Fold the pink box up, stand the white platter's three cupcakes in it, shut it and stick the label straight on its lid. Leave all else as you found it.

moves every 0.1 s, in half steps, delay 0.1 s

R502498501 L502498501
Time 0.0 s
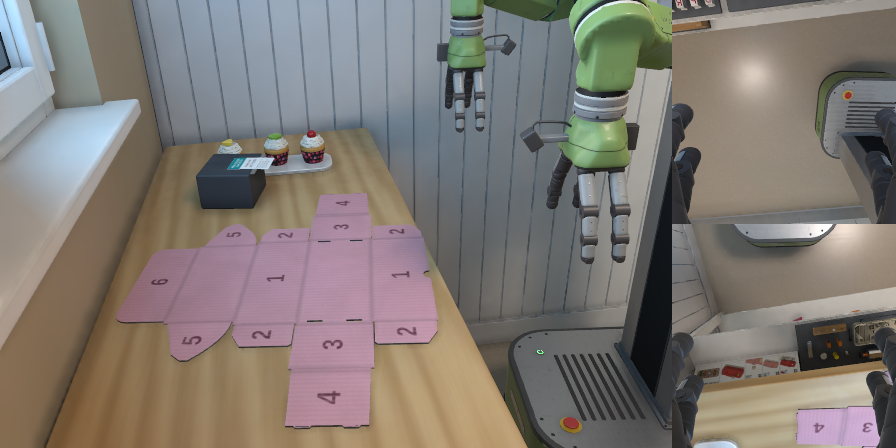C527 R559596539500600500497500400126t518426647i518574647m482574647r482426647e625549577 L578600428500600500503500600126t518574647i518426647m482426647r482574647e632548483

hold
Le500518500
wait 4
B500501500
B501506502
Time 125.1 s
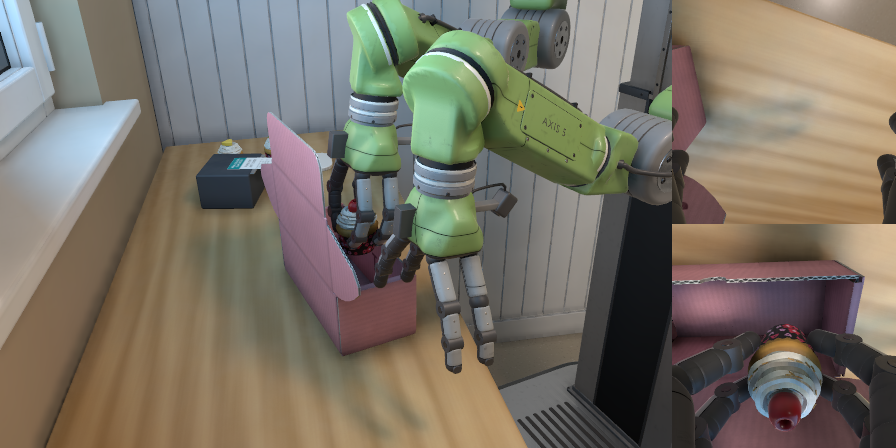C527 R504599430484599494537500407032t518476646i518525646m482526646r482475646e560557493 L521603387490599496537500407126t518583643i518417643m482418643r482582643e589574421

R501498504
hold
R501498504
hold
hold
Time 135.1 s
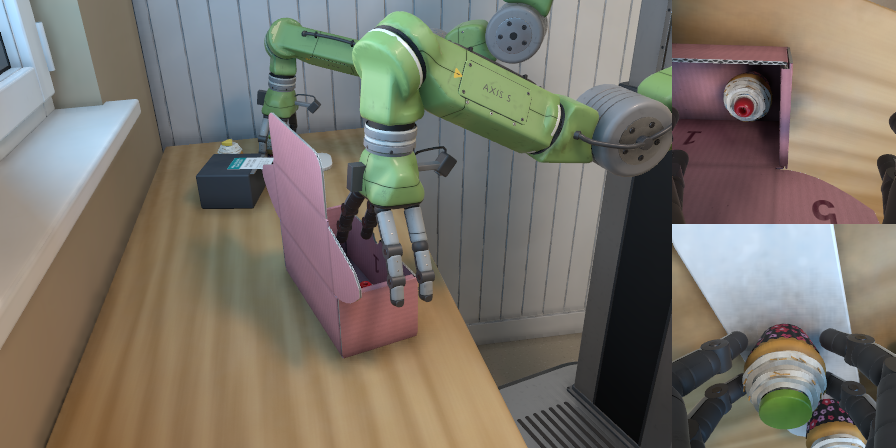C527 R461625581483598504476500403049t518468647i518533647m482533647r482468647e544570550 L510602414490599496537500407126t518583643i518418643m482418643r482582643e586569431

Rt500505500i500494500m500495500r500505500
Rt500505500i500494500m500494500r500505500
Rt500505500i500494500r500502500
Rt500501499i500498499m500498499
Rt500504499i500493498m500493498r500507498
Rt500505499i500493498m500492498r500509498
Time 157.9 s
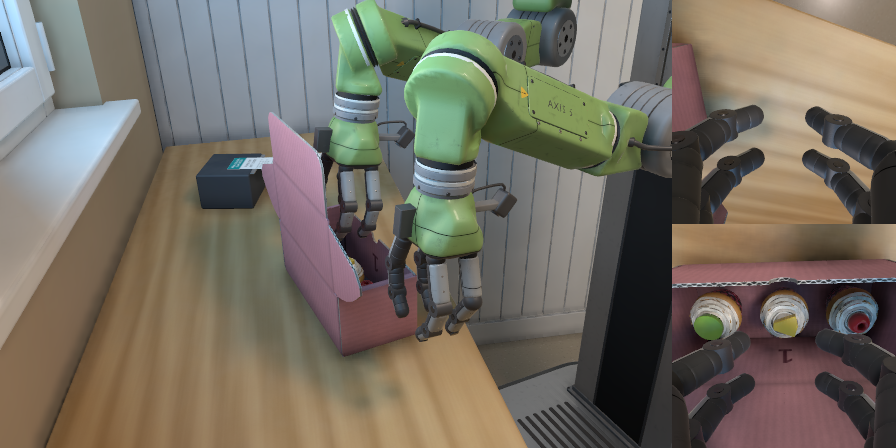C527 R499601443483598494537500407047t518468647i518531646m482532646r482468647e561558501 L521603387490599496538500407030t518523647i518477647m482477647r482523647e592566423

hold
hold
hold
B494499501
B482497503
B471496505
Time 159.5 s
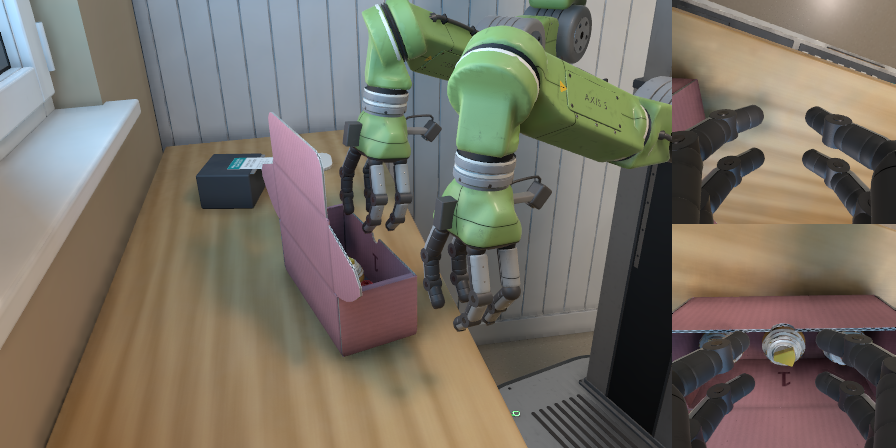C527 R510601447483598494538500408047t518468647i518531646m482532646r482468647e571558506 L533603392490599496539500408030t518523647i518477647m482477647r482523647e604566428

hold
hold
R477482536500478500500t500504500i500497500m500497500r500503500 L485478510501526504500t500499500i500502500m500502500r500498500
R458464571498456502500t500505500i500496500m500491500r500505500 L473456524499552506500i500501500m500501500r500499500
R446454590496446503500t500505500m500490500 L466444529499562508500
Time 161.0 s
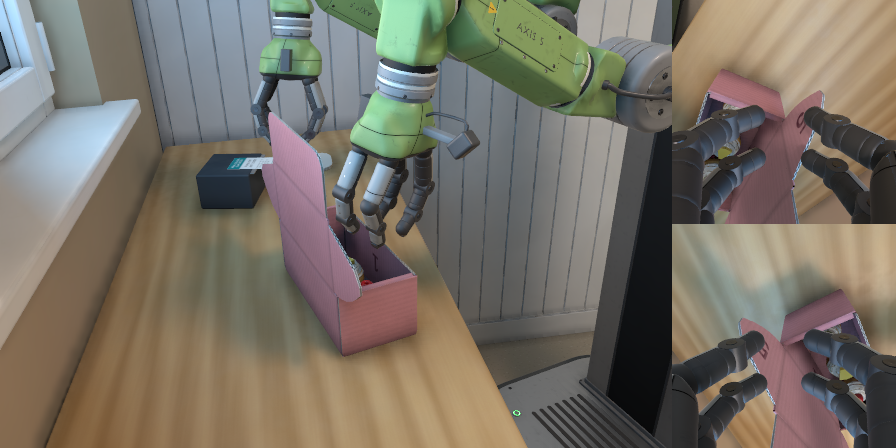C527 R478582479488598484599512495027t518479647i518522647m482521646r482478646e551552516 L508582402480598501429486431028t518522647i518478647m482478647r482522647e586554426

R466490458516442528500 L452490503473554510500
R480492475511462519500 L472492504483534506500
hold
R502498500e500500498 L502498502e494510499
Re498502498 Le493506497
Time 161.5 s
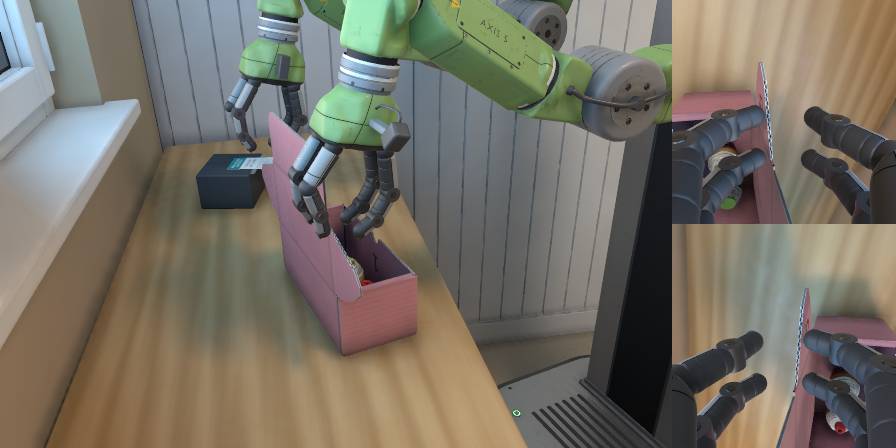C527 R470580472476596487590527535028t518478646i518522647m482522646r482478646e547555510 L498580402474596493411473463028t518522647i518478647m482478647r482522647e579556427

hold
R502498500
hold
hold
R506498499 L506498501
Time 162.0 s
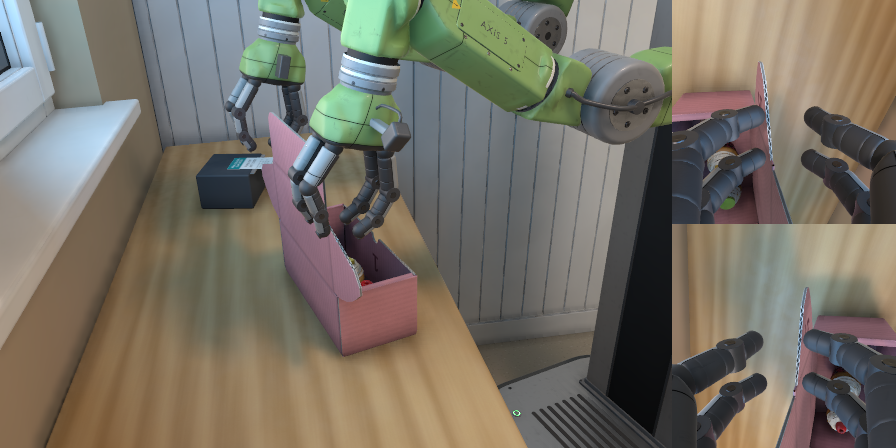C527 R470580471476596487590527535028t518478646i518522647m482522646r482478646e547555510 L497580402474596493411473463028t518522647i518478647m482478647r482522647e579557427

hold
hold
hold
R504524501t500502500i500497500m500498500r500502500 L504524501t500497500i500503500m500503500r500497500
R507548503t500504500i500495500m500496500r500505500 L505548503t500495500i500505500m500505500r500495500
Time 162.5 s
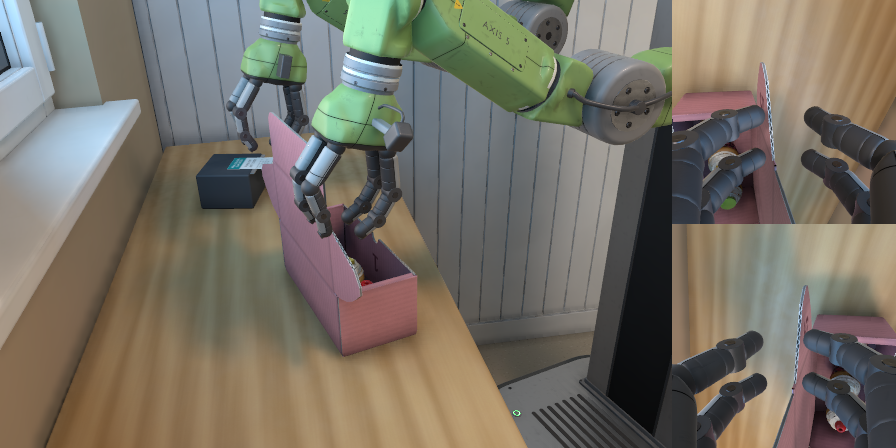C527 R470580471476596487590527535028t518478646i518522647m482522646r482478646e547556510 L498580402473596493411473463028t518522647i518478647m482478647r482522647e580558427

R509562505t500504500i500495500 L507562503500502500500t500495500i500505500m500505500
R507554505498500500500t500504500i500495500m500496500r500505500 L505556503t500495500i500505500m500505500r500495500
R507536505t500504500i500495500m500496500r500505500 L504536501t500495500i500505500m500505500r500495500
Rt500504500i500495500m500496500r500505500 L504512501t500495500i500505500m500505500r500495500
Rt500504500i500495500m500496500r500505500 Lt500495500i500505500m500505500r500495500
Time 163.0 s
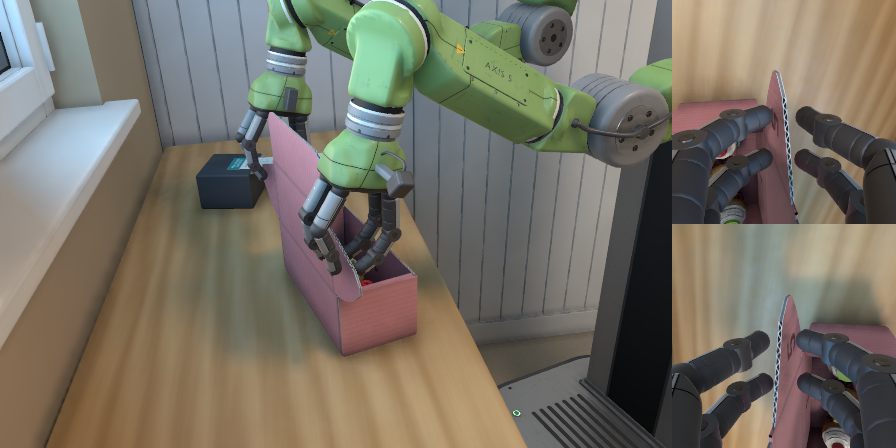C527 R471593472476596487590527535017t518483646i518516647m482517646r482484647e550563512 L499593403474596493411473464015t518515647i518484647m482484647r482516647e582565428

Rt500504500i500495500m500496500r500505500 Lt500495500i500505500m500506500r500495500
Rt500504500i500495500m500496500r500505500 Lt500495500i500505500m500506500r500495500
R502498500500504498500t500504500i500495500m500496500r500505500 L502498502500496498500t500495500i500505500m500506500r500495500
R508498501503526490500t500504500i500495500m500496500r500501500 L509498505505474491500t500495500i500506500m500506500r500495500
R517498504505548481500t500504501i500495500m500496501 L514498510510450484500t500496498i500505498m500506497r500495498
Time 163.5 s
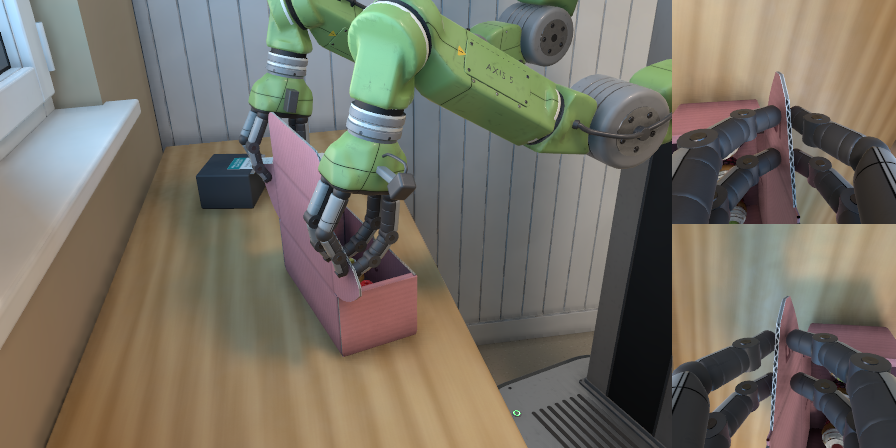C527 R471593472476596487590527534003t518489646i518509647m482512646r482490647e550563512 L499593403474596493411473463002t518508647i518491647m482491647r482509647e582565428

R523498503503562475500t500499500i500499499m500496500 L518498514515438480500t500489494i500516492m500517491r500485492
R522498501498564474500m500495500r500499500 L516500514518438481500t500481489i500525485m500527483r500476485
R522500499494564473500t500507497i500493497m500493497r500507497 L514498516522436485500t500479488i500527483m500530481r500474484
R522500499492562473500t500517493i500482492m500484492r500518492 L514498516525436488500i500526484m500529482r500475485
R522500497488562475500t500524489i500473485m500476485r500527485 L515498518527436490500
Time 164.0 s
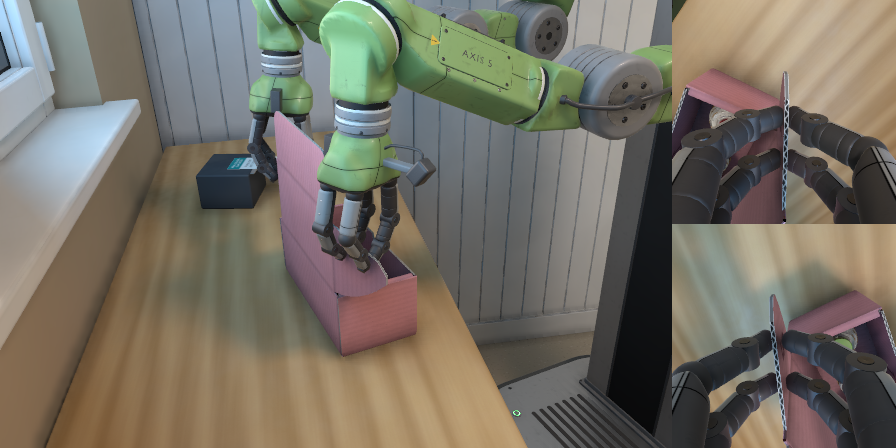C527 R476593472493600495599507485002t518488647i518506646m482508647r482491647e547552510 L503593406492600498438493421000t518506646i518494646m482493646r482506645e579554428

R522500497484564476500t500522488i500472483m500473483r500527484 L513498518529438494500
R521500495479564477500t500521489i500472482r500526485 L511498519532438497500t500481490
R521502493475562479500i500471482 L511500519533438501500
R519502491473560482500i500472483 L509500519533438505500e531512488
R519502489471560482500 L507500519531438508500e535526493
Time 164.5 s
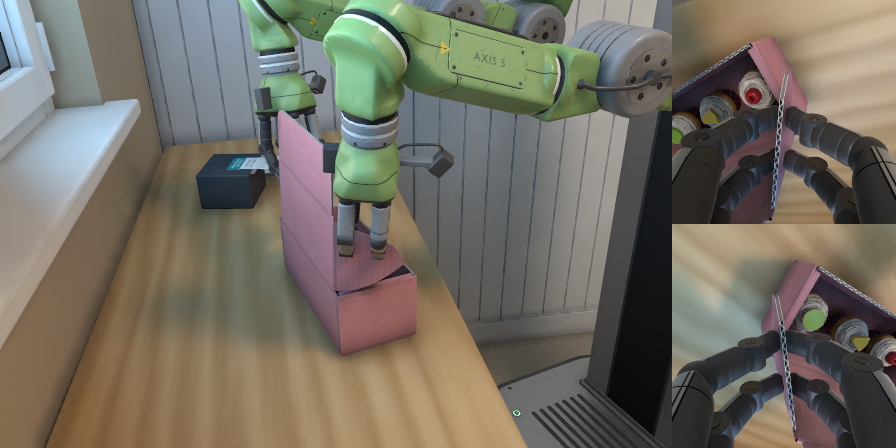C527 R481593471507598480574481435000t518492646i518505646m482507646r482494645e547547514 L505594411492598520490519402000t518505646i518493646m482493646r482506645e582548425

R518502487472562488500e533534530 L505500520528438510500t500483490i500528483m500529482r500476487e520516497
R518504487473558496500t500519490i500470482r500525486 L505504521522442513500
R521510495477536511500 L513510518510464525500
R525516505480512527500 L522514515497488535500
R525520509483500537500i500469480m500472483 L524518515487500538500
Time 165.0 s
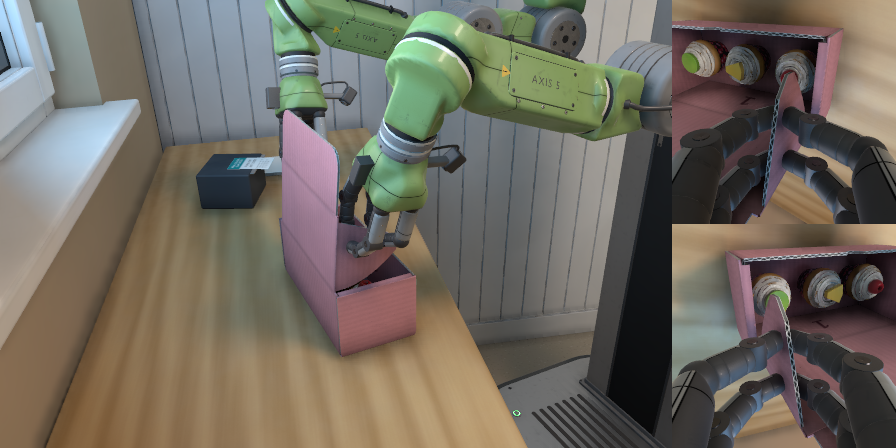C527 R485594468497590456535460415000t519493646i518507647m482507647r482494645e558555521 L506595415468590530533540414000t518505645i518492647m482492647r482505645e595557427

R524522511483496539500 L524520513485504538500
R522524511488490540500 L521522509483510537500t500484491i500529482m500531480r500477487
R518526512491486540500 L519524505480516533500
R511518507496488527500 L512516502485512522500
hold
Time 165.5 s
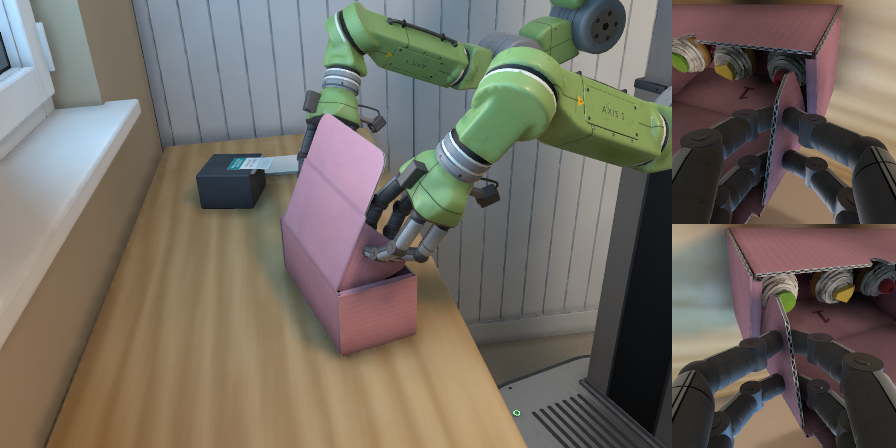C527 R490599470471579446550464421000t519494646i518507647m482508647r482494645e578571529 L511599417442579520517536408000t518505645i518492647m482492647r482505645e615572435

Rt500517491i500468479m500472482 L500502502
R500504500
hold
hold
Rt500512494i500476486m500479488r500518491
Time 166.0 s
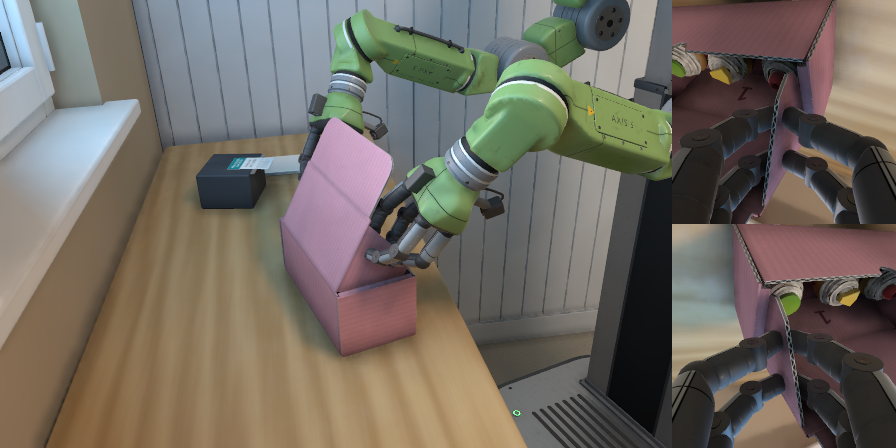C527 R490600470469577445554466423000t519493646i518507647m482508647r482494645e580572530 L511600417439577519515534407000t518505645i518492647m482492647r482505645e617574436

Rt500504498i500492497m500494497r500505498
Rt500499500i500501500m500501500r500499500 Lt500485492i500530481r500478488
Rt500499500i500501500m500501500r500499500
Rt500498500i500501500m500502500r500498500
Rt500498500i500501499m500502499r500498500
Rt500493500i500507499m500507499r500493500
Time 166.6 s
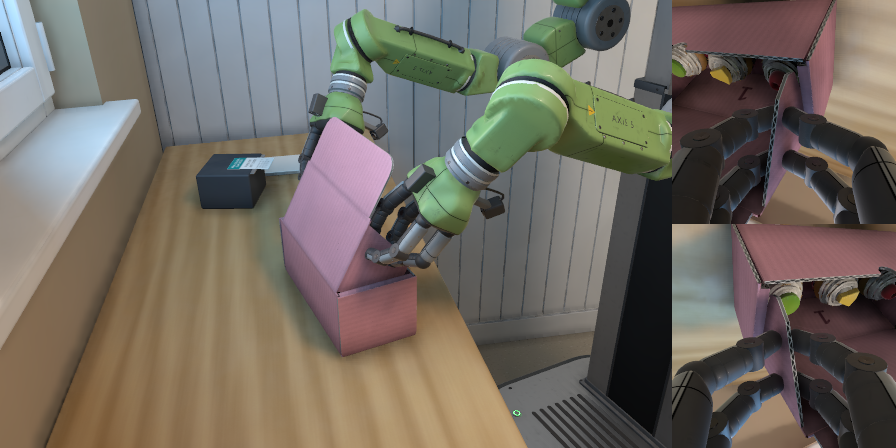C527 R490600470469577444554466423002t519491646i518509648m482510647r482492646e580572530 L511600417439577519515534407000t518505645i518492647m482492647r482506645e617574436

Rt500486500i500513499m500511499r500485500 Lm500532479
Rt500482500i500513500m500512500r500483501
Rt500491500i500509500r500490501
Rt500498501r500497501
hold
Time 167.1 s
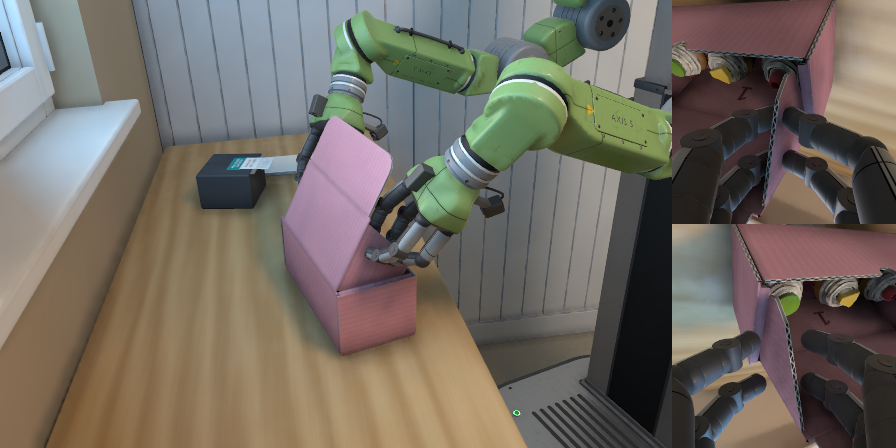C527 R490600470469577444554466423031t519474646i518521647m482522646r482476646e580572530 L511600417439577519514534407000t518505645i518492647m482492647r482505645e617574436

R502496502498500500500 L502500502
R507488505497498496500t500501500
R513478508494496489500
R521462517488490473500 Le497512496
R524452527487482467500e456466504 Lt500485493i500531480r500479489
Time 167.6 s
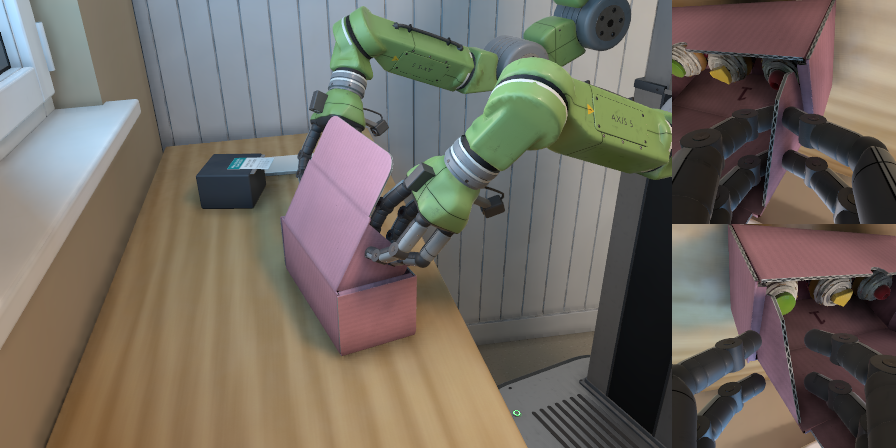C527 R492597471474577441554461425030t519477647i518523647m482523647r482477647e578570531 L511600417439577519514534407000t518505645i518492647m482492647r482505645e616575436

R515448536509472491500e458478500 Le500502498
R506452542531466522500e473492492 Le500496500
R503456538544464542500
R503456532545464548500
R505454520546462550500
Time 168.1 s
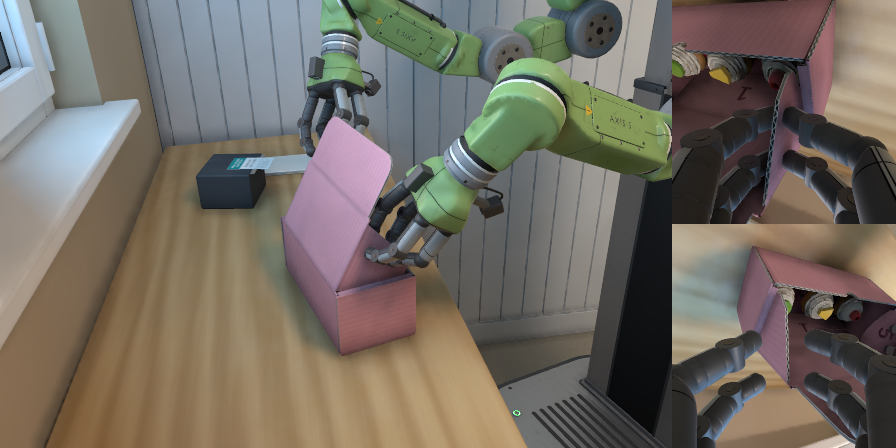C527 R495587480483584449571474434030t519477647i518523647m482523647r482477647e573567530 L511600417439577519514533407000t518505645i518492647m482492647r482506645e616575436

R507450505545460548500
R512442486543456546500
R516434473543454544500
R519432465541452545500
R522434458538452543500
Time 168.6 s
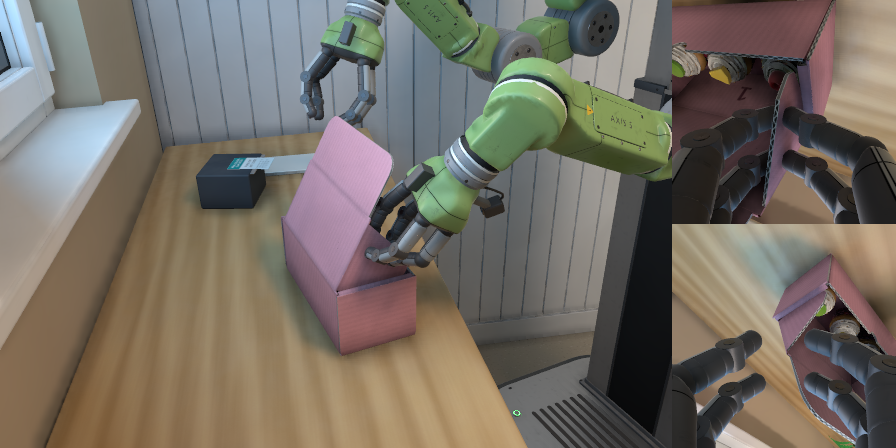C527 R496571479457587474589535472030t519477647i518523647m482523647r482477647e575567523 L511600417439577519514533407000t518505645i518492647m482492647r482505645e616575436

R528448443536454541500
R537466430530460538500 Lt500486493i500531479m500532478r500480490
R543490421519470532500
R545508419512478525500
R545516419509480521500
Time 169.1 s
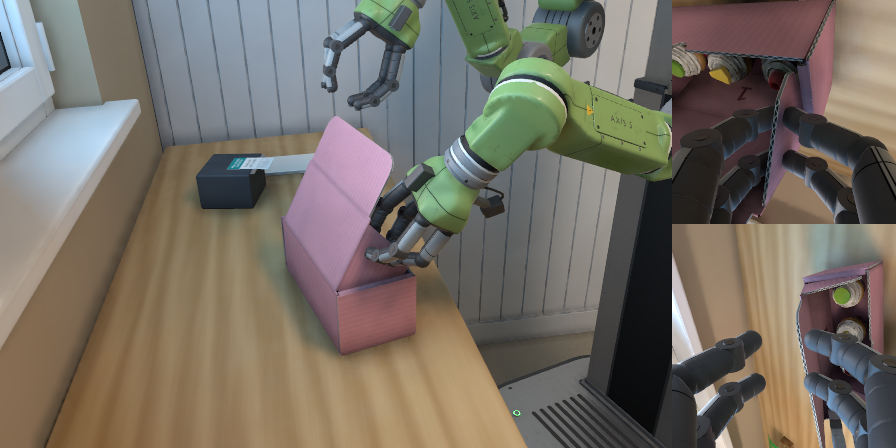C527 R503562465440576477576564512030t519477647i518523647m482523647r482477647e578571515 L511600417439577519514533407000t518505645i518492647m482492647r482505645e616575436

R542520423507482519500
R522530442503488518500
R501540462498492516500
R485544480496496513500
R482542490495498509500
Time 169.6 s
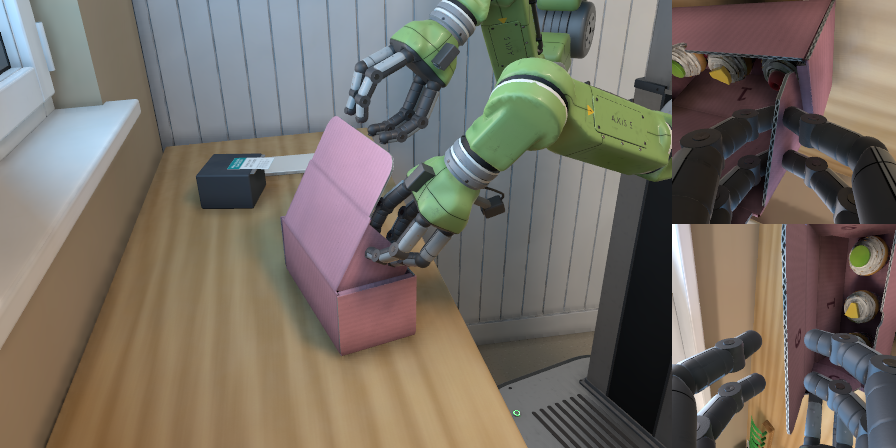C527 R510568447431567473562575524030t519477647i518523647m482523647r482477647e584579512 L511600417439577519514533407000t518505645i518492647m482492647r482505645e616575436

R488524498
R496508501498500502500
hold
Lm500533477r500481491
Rt500504500i500496500m500497500r500504500
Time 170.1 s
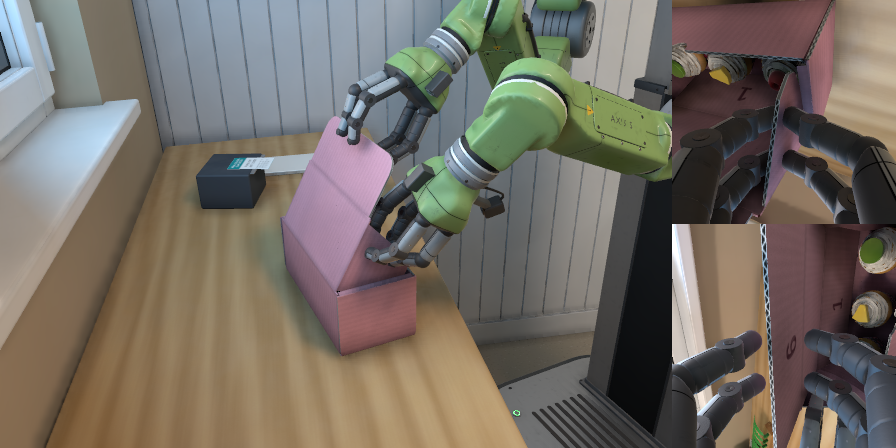C527 R507574446428563471558578523030t519477647i518523647m482523647r482477647e585583514 L511600417439577519514533407000t518505645i518492647m482492647r482506645e616575436

Rt500505500i500494500m500495500r500505500
Rt500505500r500505500
Rt500505500i500494500m500495500r500505500
Rt500505500i500494500m500495500r500505500
Rt500505500i500494500m500495500r500505500
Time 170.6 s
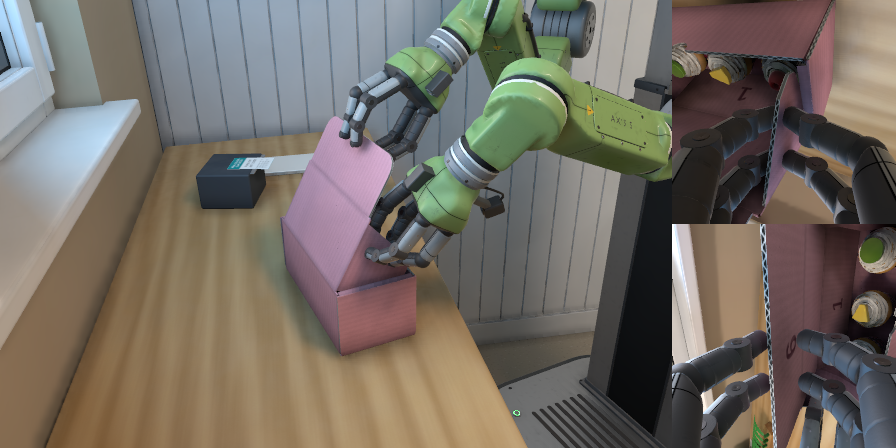C527 R507574446428563471559578523017t519483647i518516647m482518647r482483647e585583514 L511600417439577519514533407000t518505645i518492647m482492647r482506645e616575436

Rt500505500i500494500m500495500r500505500
Rt500505500i500494500m500495500r500505500 Li500532478
Rt500505500i500494500m500495500r500505500
Rt500500499i500494500m500495500r500506500
Rt500499500m500495500r500506500
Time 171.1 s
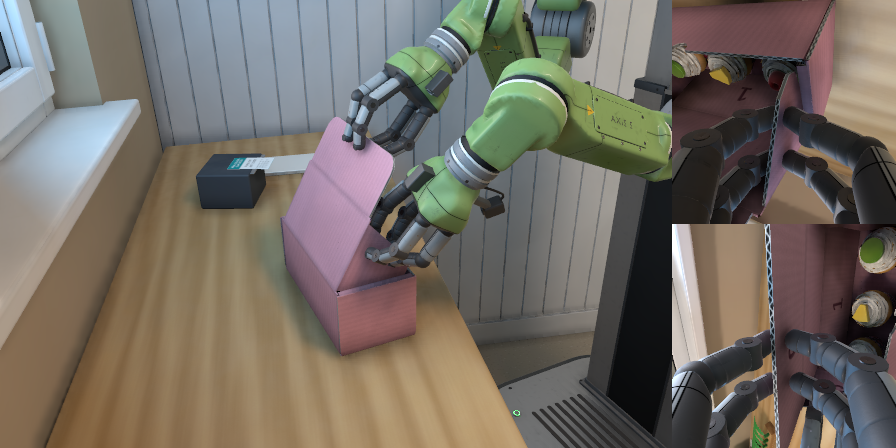C527 R507574446428563471559578523002t519490647i518508647m482511647r482489647e585583514 L511600417439577519514533407000t518505645i518492647m482492647r482506645e616575436

Ri500499499m500495500r500501499
Rt500501499i500496498m500499499r500504498
Rt500509496i500485493m500489494r500515493
Rt500517492i500475486m500479487r500526486 Lt500486494m500534476r500482492
Rt500520490i500470481m500474484r500531482
hold
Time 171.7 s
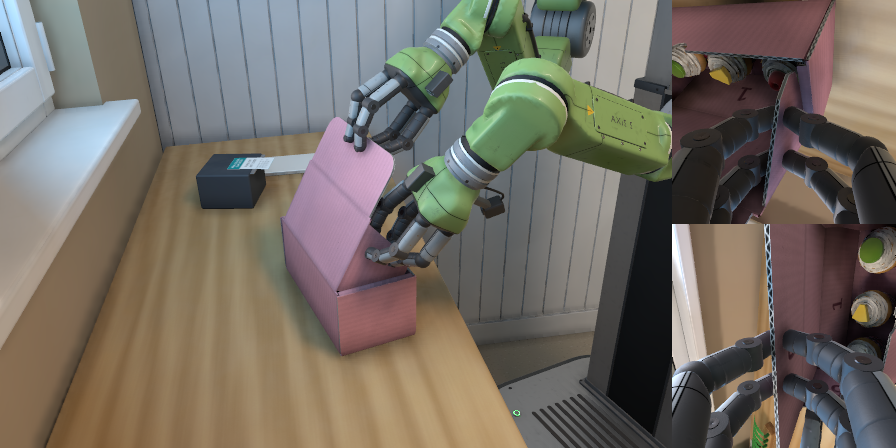C527 R507574446428563471559578523000t519492646i518506646m482505645r482492647e585583514 L511600417439577519514533407000t518505646i518492647m482492647r482506645e617575436

Rm500476486
Ri500471482
R502498502
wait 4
R502498502500500502500
R507502505497502508500
R511504507496502513500
R513508508494502515500
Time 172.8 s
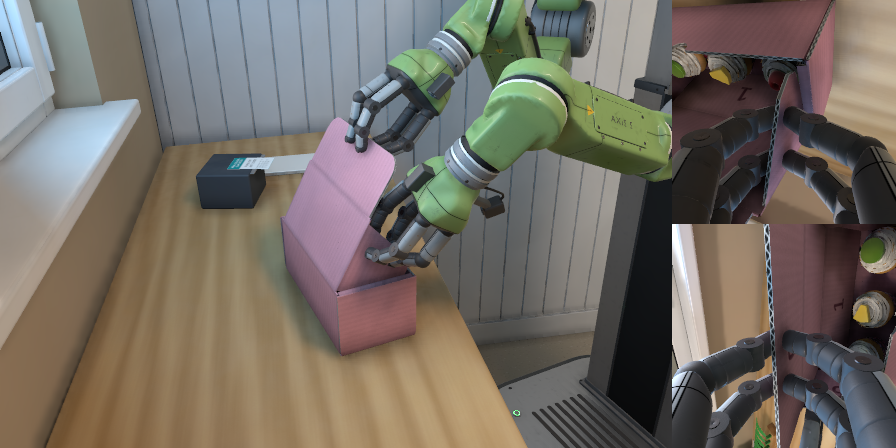C527 R507575446426561471557580522000t519492646i518505646m482505645r482492647e586583515 L511600417439577519514533407000t518505646i518492647m482492647r482506645e616575436

R513508508494500515500
R511510508496500513500m500477487
R509508507497500510500
Li500532477m500534475
hold
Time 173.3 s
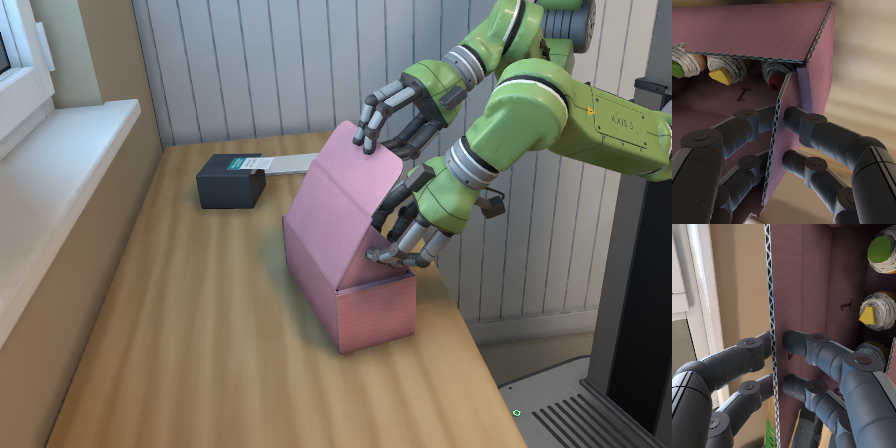C527 R510576447420551469548586518000t519492646i518505646m482505645r482492647e591588521 L511600417439577519513533407000t518506646i518492647m482492647r482505645e617575436

hold
Lt500490495i500524485m500526484r500488495
Lt500497499i500508497m500508497r500496499
Lt500501500i500499500m500499500r500501500
Lt500501500i500499500m500499500
Lt500502500i500499499m500499499r500503500
Lt500503500i500498499m500499499r500503500
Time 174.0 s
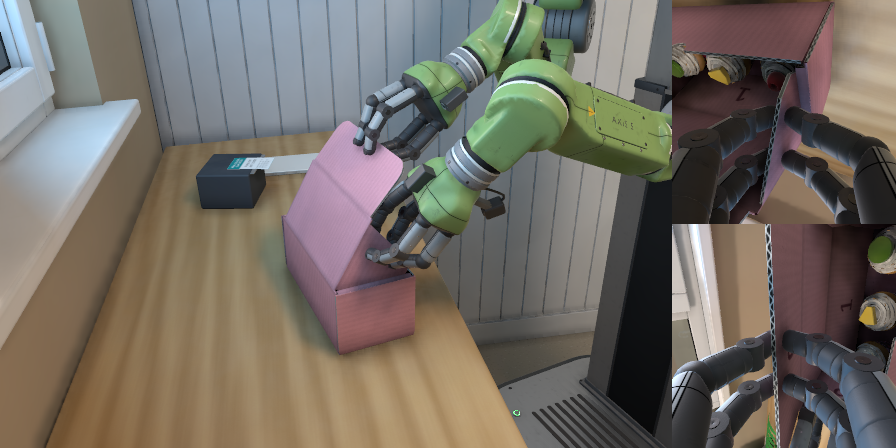C527 R510576447420551469548586518000t519492646i518505646m482505645r482492647e591588521 L511600417439577519513534407002t518508646i518490647m482489648r482507645e617575436

Lt500507500i500494499m500495499r500507501
Rm500478488r500530482 Lt500514500i500488499m500489498r500513501
Lt500517500i500485500m500484499r500518501
Lt500518500i500482500m500480499r500520500
Lt500517500i500482500m500476499r500520500
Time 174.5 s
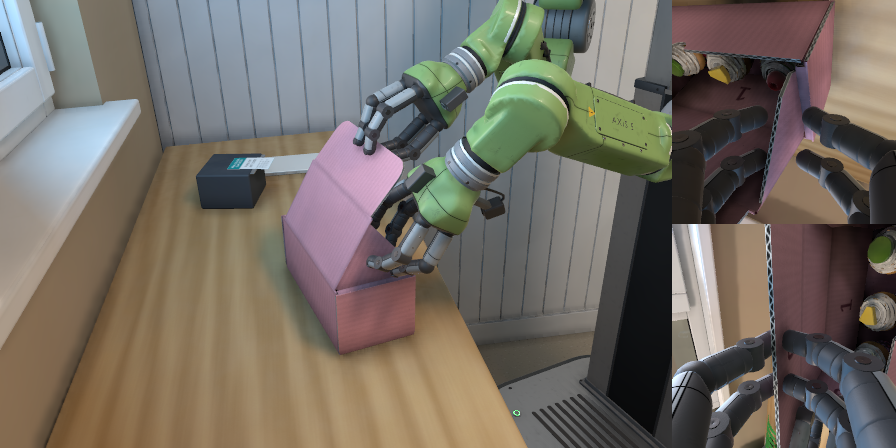C527 R510576447420551469548586518000t519492646i518505646m482505645r482492647e591588521 L511600417439577519513534407030t518523646i518478646m482477646r482521646e617575436

Lt500513500i500486500m500477498r500515500
Lm500482498
Lm500489499
L502496502m500495500
L511494505504502497500m500501501
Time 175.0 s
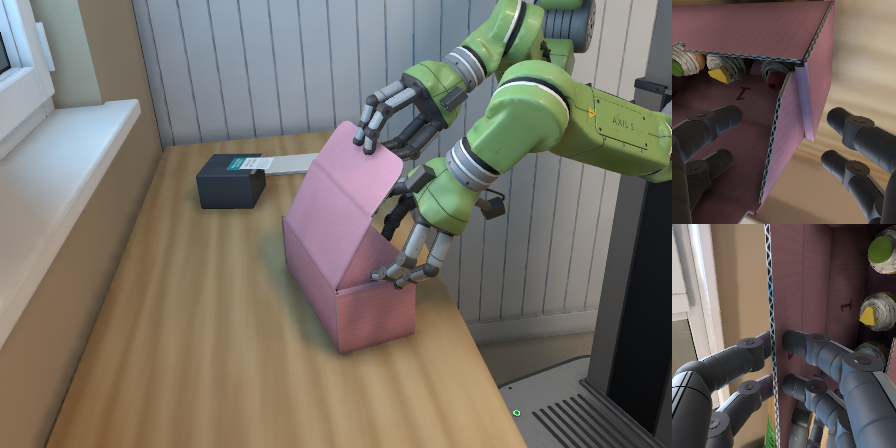C527 R510576447420551469548586518000t519492646i518505646m482505645r482492647e591588521 L511600417439577519513534407061t518538646i518462646m482451645r482538646e617575436

L521490507511504494500m500505501
L538484509526508484500m500507501e491480481
L543476502535514477500m500508501e471470468
Re500502498 L519464479524524482500e451456454
L488454455503530493500
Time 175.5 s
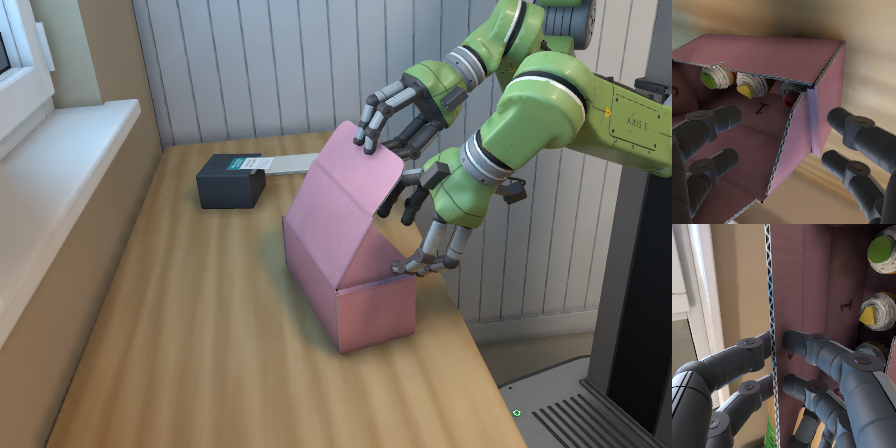C527 R510576447420551469548586518000t519492646i518505646m482505645r482492647e592587522 L519596418450578537511549414061t518539646i518462646m482458646r482538646e615571433

Rm500479489r500531481 L459444439482534505500m500502500
L439440438470536514500m500501500
Rm500483491r500533479 L420460463464544517500
Rr500533478 L408488493464552517500
L400510522468558517500m500499500
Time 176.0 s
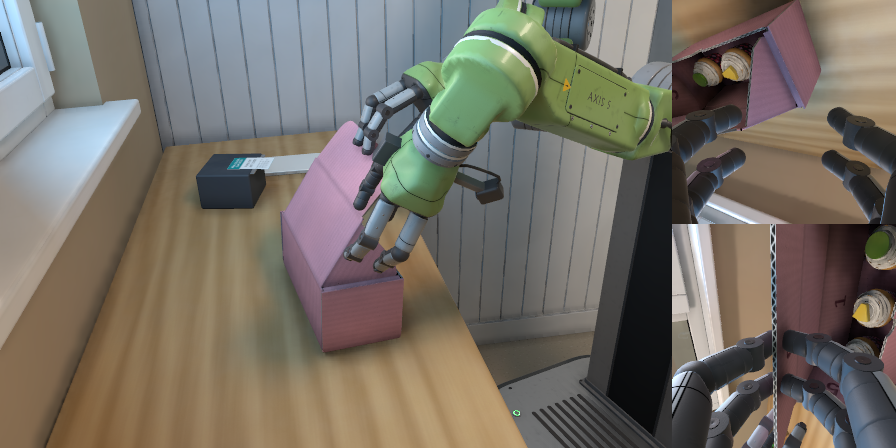C527 R510576447420551470548586518000t519492645i518505646m482503645r482490647e591588521 L505586406457582538477530408061t518539646i518462646m482462646r482538646e597560421

Rm500482490r500532479 L401522542470558514500
L405530558467558513500
L411532567466558515500
L415530573462558516500
L422532574462556516500
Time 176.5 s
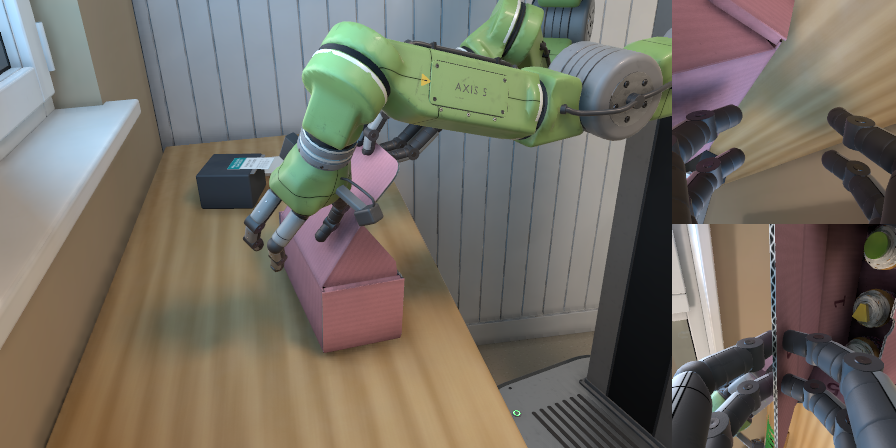C527 R510576447420551469548586518000t519492645i518505646m482503645r482491647e591588521 L481593417467588535430502429061t518539646i518462646m482461646r482539646e575553421

L429540569464550515500
L443550557469540512500
L471560534481524509500
L496562517
L515550508
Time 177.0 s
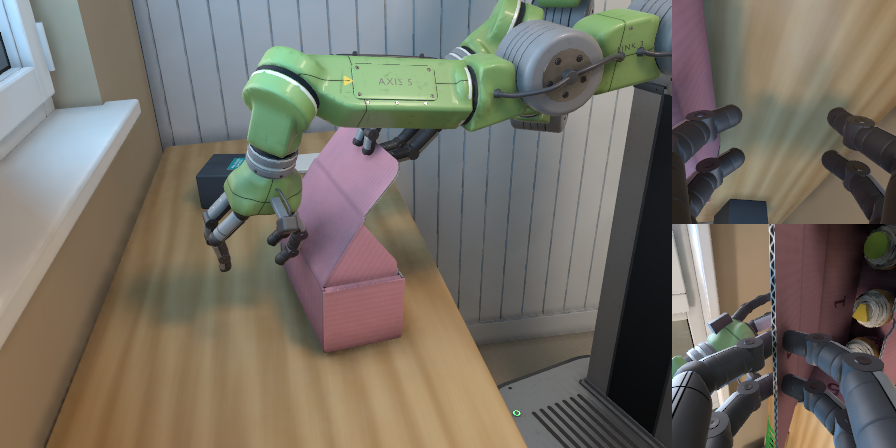C527 R510576447420551469548586518000t519492645i518505646m482503645r482491647e591588521 L467606430469592525411481459061t518539646i518462646m482461646r482539646e562548430

R506502501 L519528507498500502500
R515514506499500506500m500483491r500533479 L515510506
R526532510496500513500 Li500498500
R536554515494500515500 L504500501500500500500
R541572518494500517500 L502500502
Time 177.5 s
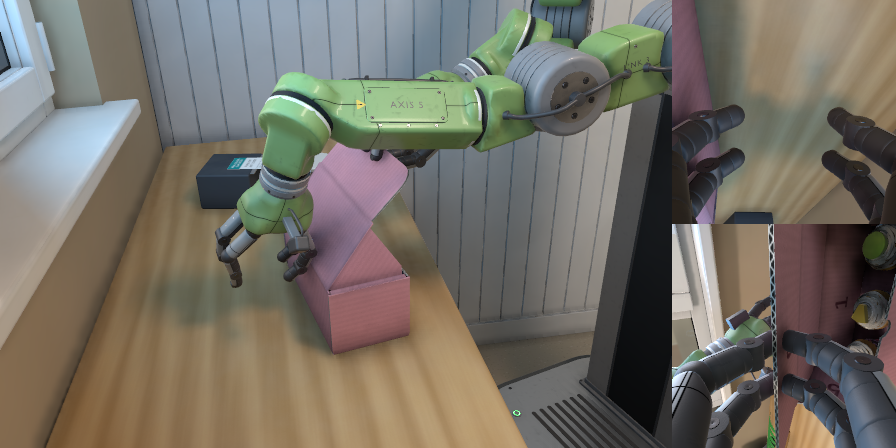C527 R513580448417546468543589516000t519492646i518505646m482504645r482491647e594590526 L469612431469592524411480459060t518539646i518463646m482461646r482539646e565555431

R534588515495502519500 Li500496500
R522594511495502519500 Li500494500
R507588503493500519500
R493572497493500521500i500471482m500480491 Li500487500
R480540491495500521500m500475485r500528484 Li500482500
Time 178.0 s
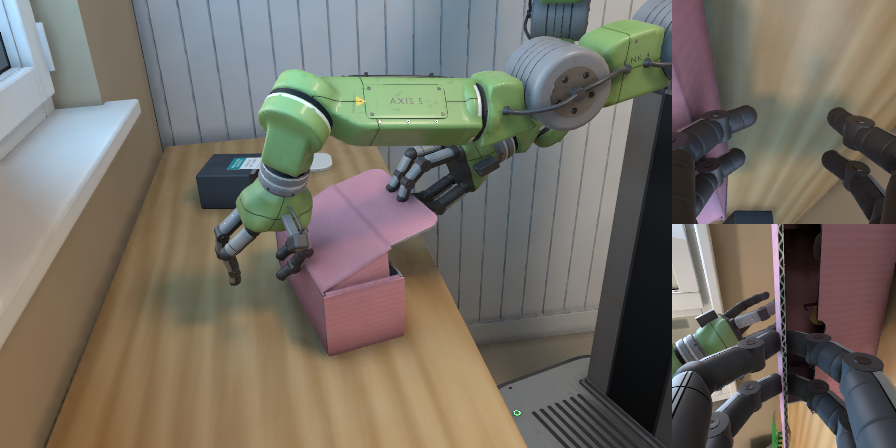C527 R520599452411530466528596510000t519493645i518505646m482506645r482493645e602595542 L469611431468592524411480459049t518539646i518474646m482462646r482539646e564554431

R472508486495500519500 Li500477501
R464492485494500517500 Li500473501
R459490484493500519500 Li500468501m500497501
R459496484493500519500 Li500464500
R467500484494500517500 Li500465498
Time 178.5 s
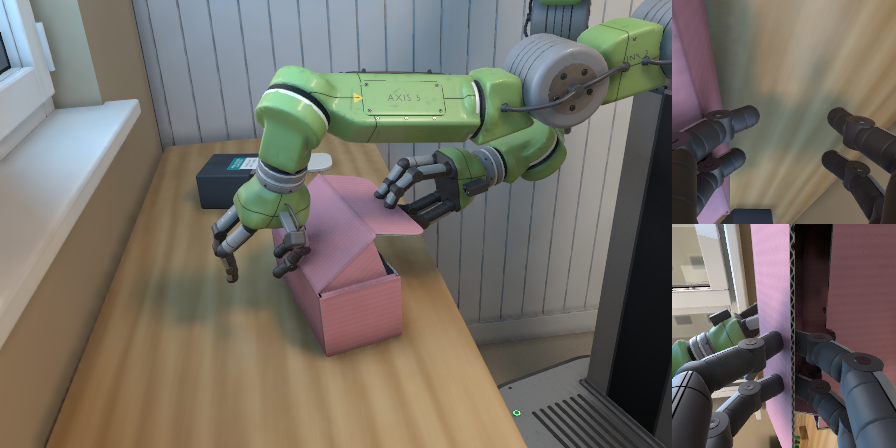C527 R514599449407511465510599503000t519494644i518507647m482508646r482493645e603597543 L469610431468592524411480460052t518539646i518471647m482461647r482539646e564553431

R480506491t500514493m500472483 Li500468497m500500499
Li500470496m500501499
R496504499 Li500472496
hold
Li500476497
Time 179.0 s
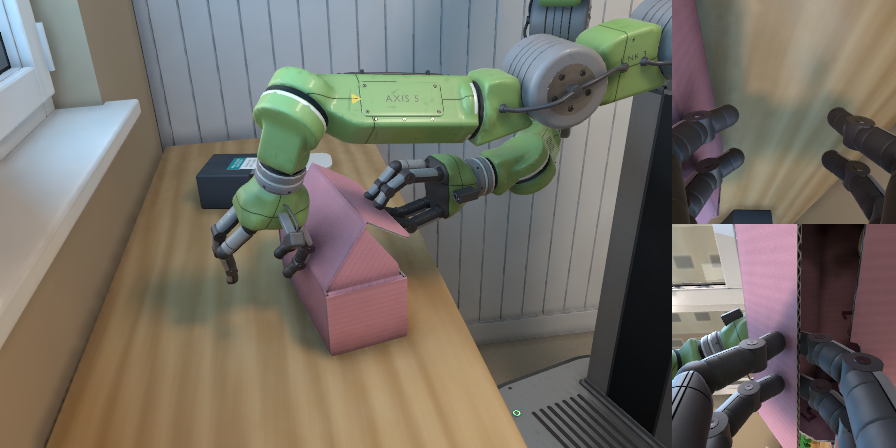C527 R511598448407504464504600501000t519495644i518507648m482509647r482492645e602598541 L469610431469592524411480459065t518539646i518458646m482461646r482539646e564552431

Li500479497
Ri500468480m500470481r500528485 Li500481498
R496510499t500507497i500481490m500482491r500516493 Li500483498
R493512497503504493500t500501500i500498500m500498500r500502500 Li500484498
R493514497506506487500t500499500i500501500m500501500r500499500 Li500486498
R496510499509506477500t500498500i500501499m500501499r500498500 Li500487498
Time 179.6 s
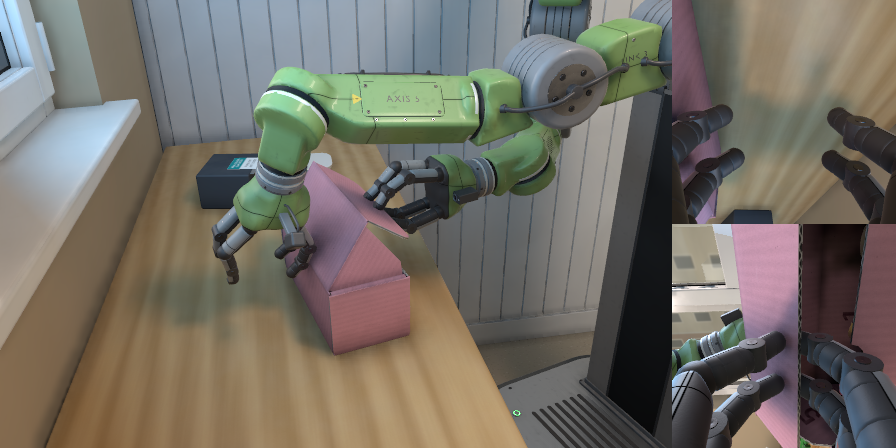C527 R511599448407504465504600501000t519494644i518508649m482510648r482492645e602598540 L469610431469592524411480459068t518539646i518455647m482461646r482539646e564553431

R500506500512502468500t500498500i500501499m500500499r500498501 Li500489499
R500506502515500464500t500497500i500500498m500500498r500497501 Li500490499
R500506502515500462500t500490501i500507497m500506498r500492502 Li500491499
R498508500514502460500t500481502i500513496m500511497r500484502 Li500492499
R496510499514502460500t500479502i500514496m500512497r500482502 Li500493499
